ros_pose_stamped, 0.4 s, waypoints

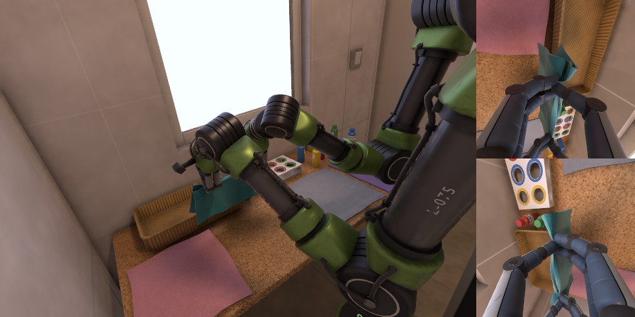R 500 -7 174, 32 -15 -93, -84 41 -36, 0, tips 0 -5 141, 12 7 144, -12 7 144. L 566 127 175, 32 -15 -93, 84 -41 36, 0, tips 0 2 141, 12 -5 144, -12 -4 143. Base. Camera 171 510 517, 52 -72 -45, -84 -52 -13
right_pose: {position: {x: 0.5003, y: -0.0068, z: 0.1737}, orientation: {x: -0.519, y: 0.835, z: -0.153, w: 0.097}}
right_gripper: {position: 0.0000}
right_thumb: {thumb_x: 0.0000, thumb_y: -0.0046, thumb_z: 0.1409}
right_index: {index_x: 0.0115, index_y: 0.0066, index_z: 0.1442}
right_middle: {middle_x: -0.0115, middle_y: 0.0065, middle_z: 0.1442}
left_pose: {position: {x: 0.5663, y: 0.1272, z: 0.1748}, orientation: {x: 0.834, y: 0.522, z: 0.097, w: 0.152}}
left_gripper: {position: 0.0000}
left_thumb: {thumb_x: 0.0000, thumb_y: 0.0022, thumb_z: 0.1406}
left_index: {index_x: 0.0115, index_y: -0.0048, index_z: 0.1440}
left_middle: {middle_x: -0.0115, middle_y: -0.0039, middle_z: 0.1435}
base: {forward: 0.0000, left: 0.0000, turn_left: 0.000}

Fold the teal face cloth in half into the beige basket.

right_pose: {position: {x: 0.4772, y: -0.0341, z: 0.1558}, orientation: {x: -0.519, y: 0.831, z: -0.169, w: 0.106}}
right_thumb: {thumb_x: 0.0000, thumb_y: 0.0120, thumb_z: 0.1316}
right_index: {index_x: 0.0115, index_y: -0.0081, index_z: 0.1369}
right_middle: {middle_x: -0.0115, middle_y: -0.0092, middle_z: 0.1363}
left_pose: {position: {x: 0.5436, y: 0.1002, z: 0.1559}, orientation: {x: 0.831, y: 0.520, z: 0.106, w: 0.166}}
left_thumb: {thumb_x: 0.0000, thumb_y: -0.0134, thumb_z: 0.1311}
left_index: {index_x: 0.0115, index_y: 0.0102, index_z: 0.1363}
left_middle: {middle_x: -0.0115, middle_y: 0.0089, middle_z: 0.1367}
